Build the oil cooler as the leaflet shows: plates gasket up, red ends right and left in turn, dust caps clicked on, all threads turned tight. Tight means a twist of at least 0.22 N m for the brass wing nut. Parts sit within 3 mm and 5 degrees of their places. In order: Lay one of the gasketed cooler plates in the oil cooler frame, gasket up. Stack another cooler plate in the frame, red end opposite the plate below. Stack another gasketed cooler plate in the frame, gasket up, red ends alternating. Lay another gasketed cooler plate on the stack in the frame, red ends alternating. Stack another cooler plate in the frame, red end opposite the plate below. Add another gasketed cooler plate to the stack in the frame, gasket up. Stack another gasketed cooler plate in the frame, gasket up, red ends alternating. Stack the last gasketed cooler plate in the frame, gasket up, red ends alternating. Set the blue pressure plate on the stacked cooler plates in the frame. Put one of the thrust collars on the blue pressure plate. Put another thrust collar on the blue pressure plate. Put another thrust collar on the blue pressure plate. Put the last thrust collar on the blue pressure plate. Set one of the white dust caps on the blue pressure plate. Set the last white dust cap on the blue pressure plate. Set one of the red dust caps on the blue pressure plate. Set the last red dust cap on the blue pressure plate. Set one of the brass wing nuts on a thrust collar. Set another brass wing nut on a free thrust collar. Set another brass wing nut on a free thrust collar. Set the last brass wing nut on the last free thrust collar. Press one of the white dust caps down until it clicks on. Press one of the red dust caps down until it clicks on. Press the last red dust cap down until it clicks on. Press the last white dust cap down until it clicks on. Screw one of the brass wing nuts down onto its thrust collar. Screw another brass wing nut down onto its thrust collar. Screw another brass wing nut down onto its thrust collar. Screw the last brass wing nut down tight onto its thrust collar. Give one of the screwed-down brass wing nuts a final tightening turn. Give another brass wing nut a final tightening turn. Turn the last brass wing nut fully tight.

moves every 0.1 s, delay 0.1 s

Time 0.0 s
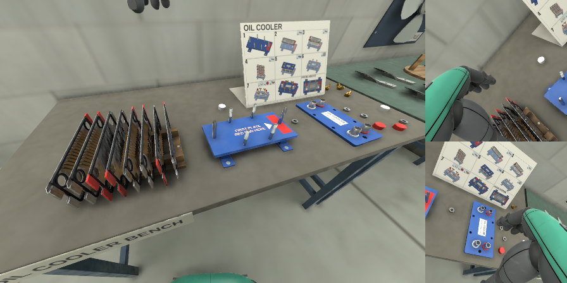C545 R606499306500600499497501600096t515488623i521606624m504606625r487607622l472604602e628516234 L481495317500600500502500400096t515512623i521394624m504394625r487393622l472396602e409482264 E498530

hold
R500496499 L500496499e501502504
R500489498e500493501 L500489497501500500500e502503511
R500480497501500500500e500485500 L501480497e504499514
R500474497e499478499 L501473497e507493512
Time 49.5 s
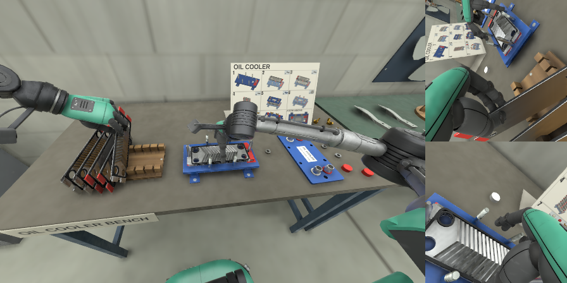C544 R511582337498600502490498599096t515490623i524604625m507604626r490540566l479539559e598546297 L429566336499588547401504490000t515461624i524446625m506446625r490457556l478458551e379544238 E486537

R489460502492502508500 L501477489519500502500
R482463504488504515500e491490508 L502476490517500502500
R475467506483507521500 L504471493513500502500
R469470507479508525500 L507465497506499501500
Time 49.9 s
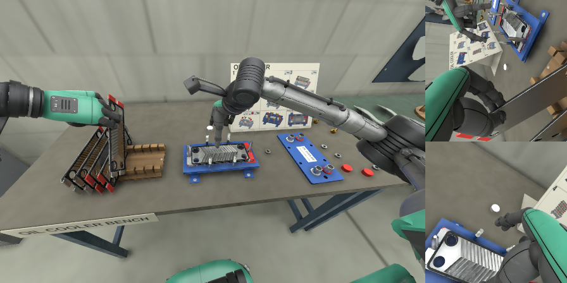C544 R503567339478597486495513599096t515490623i524604625m507604626r490540566l479539559e594543301 L429556333496574567400503491000t515461624i524446625m506446625r490457556l478458551e376541227 E486537

R468474507477508528500 L516466500501497500500
R471477507477509529500 L528473502500494499500e503494519
R476482506477509529500 L539482502500492500500e505495524
R481486504477509529500 L545486502500491500500e508496530
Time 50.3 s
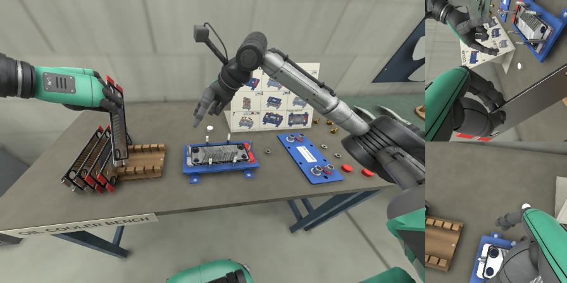C544 R489556340440571463495543590096t515490623i524604625m507604626r490540566l479539559e590547303 L440544333491573568401503483000t515461624i524447625m506446625r490457556l478458551e377538234 E486537

R486490503477509528500 L546487502500491500500
R489494502477509528500 L544489501500491500500
R490496501478509528500 L541490501500491500500
R490498499479509527500e507524484 L536492501500492499500
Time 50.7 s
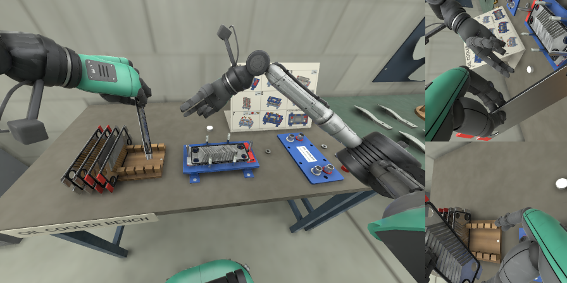C544 R482551341414526456483566573096t515490623i524604625m507604626r490540566l479539559e591557298 L457540334482573566405503470000t515461624i524446625m506446625r490457556l478458551e383537249 E486537

R488499497483507521500e503519488 L529493501500494499500
R485499494490503512500 L521495500500495500500
R486499494496501505500 L513497500
R492500496 L505498500501499500500
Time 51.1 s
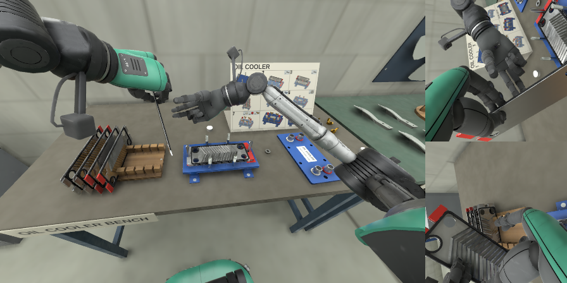C544 R476550340409500460473573562096t515490623i524604625m507604626r490540566l479539559e591563295 L467538334477573564407503463000t515461624i524446625m506446625r490457556l478458551e388535258 E486537

hold
L500499499
hold
R498501497
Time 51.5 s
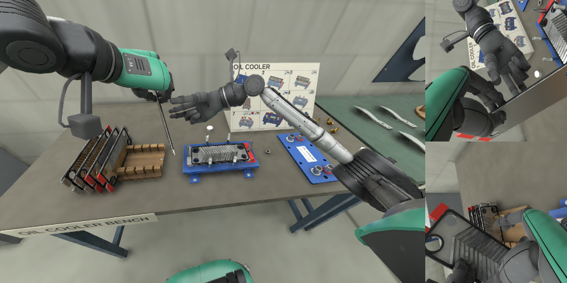C544 R476550339408500460473573562096t515490623i524604625m507604626r490540566l479539559e591563295 L467538335477573565407504463000t515461624i524446625m506446625r490457556l478458551e389535258 E486537

R492504493
R486505489
R483503490
R486501492
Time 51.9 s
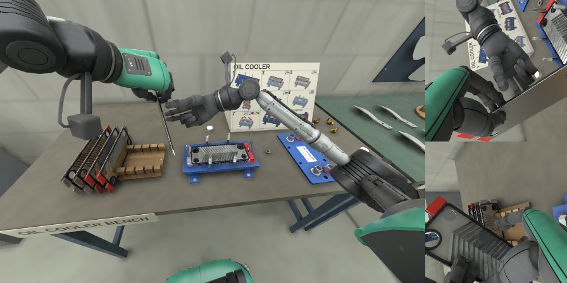C544 R471552336408500460473573562096t515490623i524604625m507604626r490540566l479539559e589564296 L467538335477573565407504463000t515461624i524446625m506446625r490457556l478458551e389535258 E486537

R492500496
hold
hold
Rt500509501i500495500m500496500
hold
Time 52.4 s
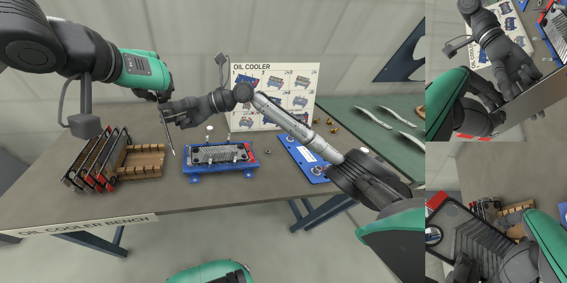C544 R469552335408500460473573562096t515490623i524603625m507604626r490540566l479539559e587564296 L467538335477573565407504463000t515461624i524446625m506446625r490457556l478458551e388535258 E486537

Ri500495500m500496500
Rt500505500i500495500m500496500
Rt500499500i500495500m500496500
Rt500499500i500499500m500495500
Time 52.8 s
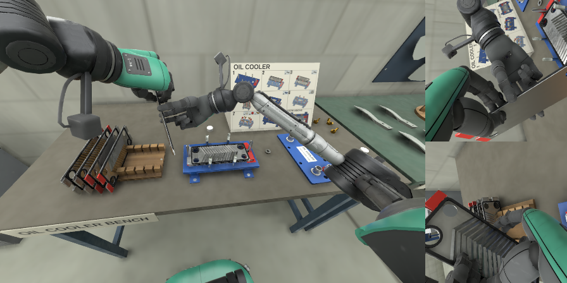C544 R469552335408500460473573562084t515498624i524597625m507599625r490540566l479539559e587564297 L467538335477573565407504463000t515461624i524446625m506447625r490457556l478458551e389535258 E486537

Rm500495500
Ri500501500m500495500
Rt500506501i500496501m500499500
Rt500513501i500493501m500496500r500500498l500500498
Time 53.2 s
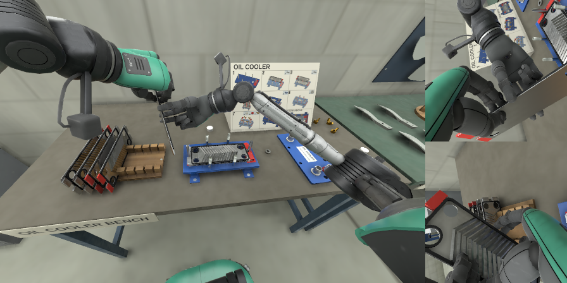C544 R469552335408500460473573562083t515497624i524595626m507596625r490540566l479539559e587564296 L467538335477573565407504463000t515461624i524446625m506447625r490457556l478458551e389535258 E486537

Rt500519501i500490501m500493500r500500497
Rt501519501i499490501m500491500l501500497
Rm500490500r500500497
Rr500500497l501501498
Rl500500498
